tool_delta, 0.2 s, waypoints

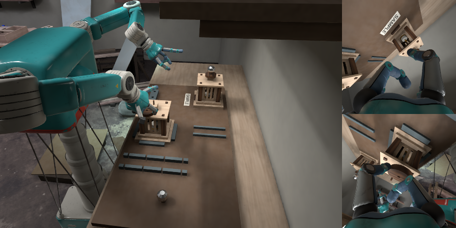R -95 481 682, 26 82 51, -88 -2 48, 48, tips 0 -32 122, -17 0 79, 0 30 124, -93 0 111. L -16 454 1019, 70 71 -8, 12 -1 99, 50, tips 0 32 123, -17 0 79, 0 -32 123, -93 0 111. Camera 671, -1 59 81, 100 1 0

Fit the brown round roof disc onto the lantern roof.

R450512510495500493486t500509497i500500500m500486495r501500500 L500500500500500500499t500500500i500500500m500500500r498500498
